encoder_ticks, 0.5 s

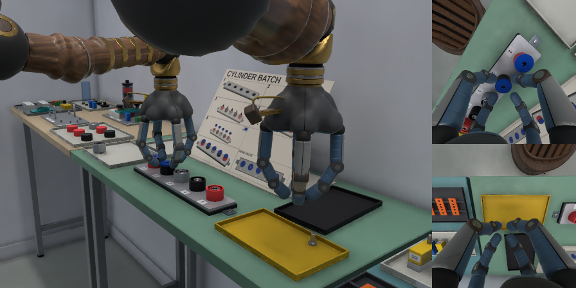R joints 84 55 -106 114 51 -91 -9, 519 -384 114, 0 0 -100, 71 70 0, 23, tips 0 -21 179, 21 0 178, 0 21 178, -21 0 179. L joints -89 43 104 107 -42 -93 -119, 523 67 57, 0 0 -100, 13 99 0, 48, tips 0 34 178, 34 -1 178, -1 -34 178, -34 1 179. Torso joints 552. Base. Camera 11 -828 371, 58 77 -26, 80 -60 1
2999,2674,837,3349,2634,1009,1946,23,0,-21,179,21,0,178,0,21,178,-21,0,179,1033,2542,3226,3262,1573,991,689,48,0,34,178,34,-1,178,-1,-34,178,-34,1,179,552,0,0,2048

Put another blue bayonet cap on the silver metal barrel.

2998,2674,838,3350,2635,1007,1947,23,0,-21,179,21,0,178,0,21,178,-21,0,179,1158,2540,3190,3267,1564,964,677,49,0,34,178,34,-1,178,0,-34,179,-34,0,179,551,0,0,2048
